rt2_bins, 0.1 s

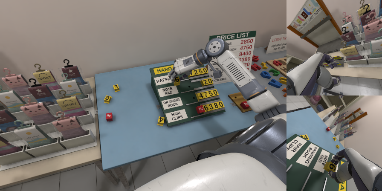R 482 -454 153, 30 -8 -95, 38 92 4, 24, tips 15 28 124, 23 66 125, 7 66 126, -10 43 56, -22 42 51. L 470 390 207, 0 0 -100, -97 -25 0, 37, tips 15 -20 124, 24 -73 125, 6 -73 125, -10 -41 66, -21 -39 59. Base. Head -31 49. Camera 117 -40 637, 56 -33 -76, -51 -86 0

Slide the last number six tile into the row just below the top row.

0 121 115 120 125 127 135 231 128 128 128 128 128 128 128 128 128 128 128 128 128 128 128 128 128 128 128 128 128 155 128 128 128 128 128 128 128 128 128 128 128 128 128 128 128 128 128 128 128 128
